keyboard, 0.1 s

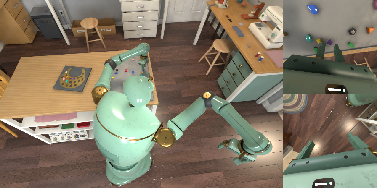R 475 816 157, 0 100 0, -83 0 56, 110. L 25 968 916, 2 100 1, 30 -1 96, 28. Base. Camera 1009, 0 84 54, 100 0 0

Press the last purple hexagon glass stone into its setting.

L> a1 f4
